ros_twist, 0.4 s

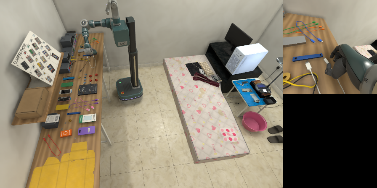R 409 -126 48, 24 -30 -92, -67 -74 7, 10, tips 17 29 107, 18 65 108, 6 43 74, -10 40 66, -22 39 60. Base. Camera 209 1564 1305, -15 -58 -80, -96 26 -1

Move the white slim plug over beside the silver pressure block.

twist: {linear: {x: -0.005, y: 0.003, z: -0.028}, angular: {x: -0.06, y: -0.06, z: -0.50}}
gripper: {position: 0.010}
thumb: {thumb_x: 0.000, thumb_y: 0.000, thumb_z: 0.000}
index: {index_x: 0.000, index_y: 0.000, index_z: 0.000}
middle: {middle_x: 0.000, middle_y: 0.000, middle_z: 0.000}
ring: {ring_x: 0.000, ring_y: 0.000, ring_z: 0.000}
little: {little_x: 0.000, little_y: 0.000, little_z: 0.000}
cmd_vel: {linear: {x: 0.000, y: 0.000}, angular: {z: 0.000}}
